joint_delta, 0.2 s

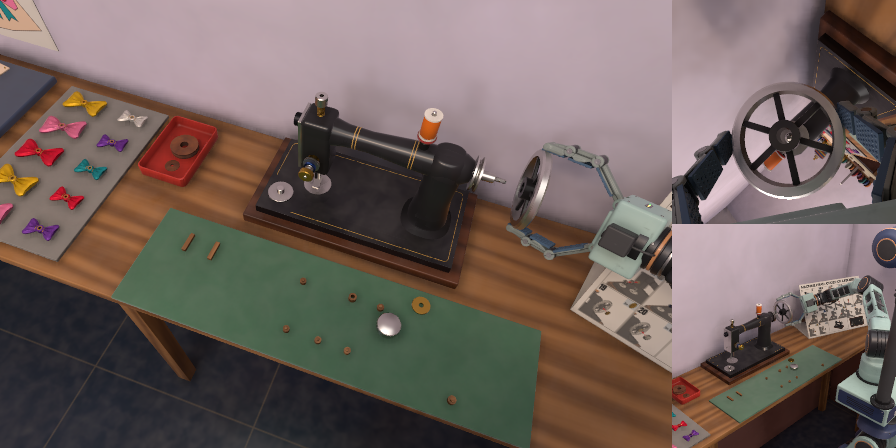R joints 53 70 32 61 46 75 -3, 670 -157 184, 47 85 -25, -50 2 -86, 126. Torso joints 378. Base. Camera 143 31 750, 53 12 -84, 30 -95 6

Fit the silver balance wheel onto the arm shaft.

R501496501510502495497490
